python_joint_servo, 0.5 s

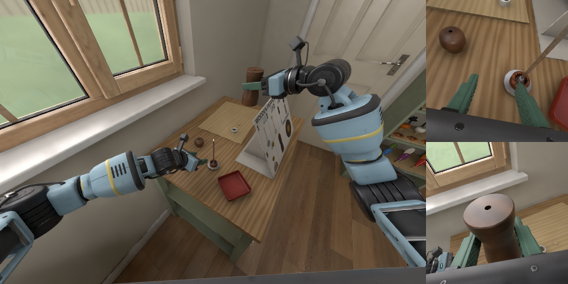R joints 80 30 -25 100 -119 64 -2, 654 -152 378, 71 62 -34, 66 -75 0, 46. L joints 83 32 -80 95 -142 40 34, 602 39 68, 58 -50 -64, -66 -75 -1, 56. Torso joints 432. Base. Camera 182 -3 566, 72 -3 -69, -4 -100 0
right.servo_j([1.388, 0.523, -0.439, 1.749, -2.082, 1.125, -0.028])
right.gripper.move(0.046)
left.servo_j([1.446, 0.553, -1.392, 1.663, -2.483, 0.706, 0.588])
left.gripper.move(0.056)
torso.move(0.432)
base.move(0.000, 0.000, 0.000)

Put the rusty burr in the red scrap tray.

right.servo_j([1.389, 0.522, -0.439, 1.748, -2.083, 1.125, -0.029])
right.gripper.move(0.036)
left.servo_j([1.447, 0.511, -1.419, 1.703, -2.493, 0.709, 0.582])
